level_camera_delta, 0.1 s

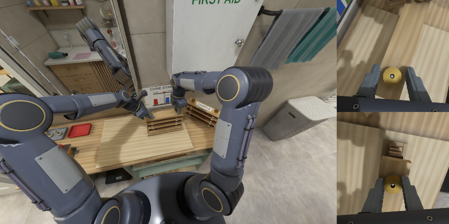R 58 537 471, 0 100 0, 45 0 -89, 27. L -106 536 436, 51 82 26, 46 0 -89, 39. Base. Camera 743, 0 76 65, 100 0 0

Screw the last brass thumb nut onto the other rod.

R500501500500500500491 L498499499
